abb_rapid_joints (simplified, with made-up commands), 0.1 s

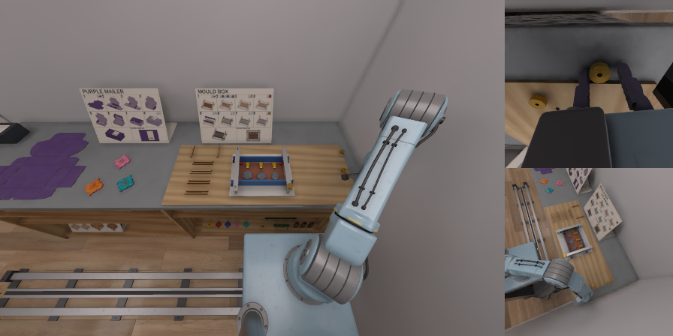R joints 32 52 -12 109 15 16 17, 434 -346 17, 3 -14 -99, -98 -20 0, 38. Torso joints 523. Base. Head 0 54. Camera 13 184 741, 59 0 -81, 0 -100 0
MoveAbsJ [31.7,52.0,-12.5,108.8,15.0,16.2,17.1], v10, fine, tool0;
g_MoveTo 38.3;
Set_torso [522.9];
Set_base [0.0,0.0,0.0];
Set_head [-0.2,54.0];

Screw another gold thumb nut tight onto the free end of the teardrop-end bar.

g_MoveTo 19.3;
Set_base [0.0,0.1,0.0];
